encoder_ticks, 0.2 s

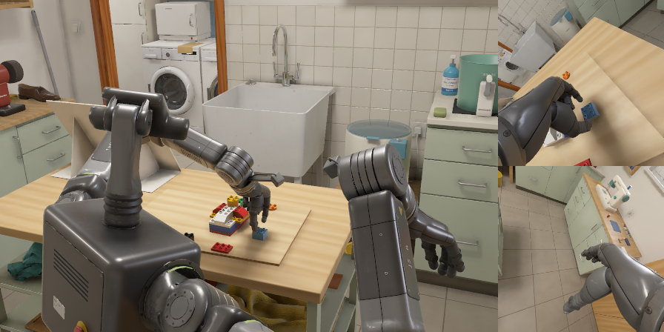R joints 144 89 -77 122 95 -111 43, 330 -407 232, 0 0 -100, 98 -20 0, 96, tips 15 -12 123, 21 106 124, 4 106 125, -13 107 122, -28 104 102. L joints 130 35 -112 117 73 -84 107, 505 143 51, -1 0 -100, -91 -42 1, 25, tips 15 -19 124, 15 -75 125, 6 -43 74, -10 -40 66, -21 -39 59. Torso joints 168. Base. Camera -296 -776 687, 60 71 -36, 76 -65 -3
3691,3059,1170,3440,3133,791,2532,96,15,-12,123,21,106,124,4,106,125,-13,107,122,-28,104,102,3523,2444,773,3382,2879,1087,3262,25,15,-19,124,15,-75,125,6,-43,74,-10,-40,66,-21,-39,59,168,0,0,2048

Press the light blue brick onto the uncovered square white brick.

3691,3059,1170,3440,3133,791,2532,96,15,-12,123,21,106,124,4,106,125,-13,107,122,-28,104,102,3523,2446,773,3382,2878,1087,3261,25,15,-19,124,15,-74,125,6,-43,74,-10,-40,66,-21,-39,59,168,0,0,2048
